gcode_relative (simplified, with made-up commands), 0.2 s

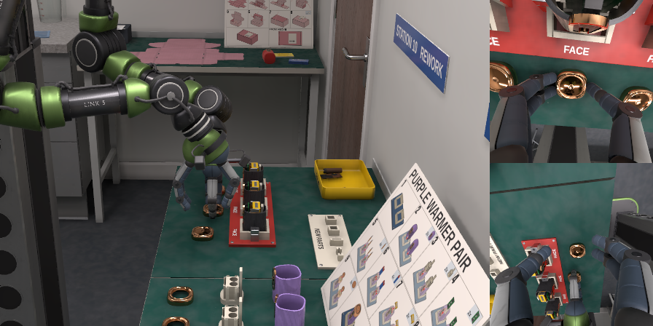R 333 -174 118, 0 0 -100, -100 0 0, 61, tips 0 -40 145, 12 39 147, -12 39 146. L 337 7 17, 0 1 -100, 2 -100 -1, 43, tips 0 31 145, 12 -30 146, -12 -29 146. Base. Camera 410 -1378 706, 0 92 -39, 100 1 1

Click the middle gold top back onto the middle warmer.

T1 G91 G1 X0.0 Y0.0 Z0.0 A0.0 B0.0 C0.0 S62.0
T2 G91 G1 X0.7 Y0.1 Z21.2 A0.0 B0.0 C0.0 S28.4
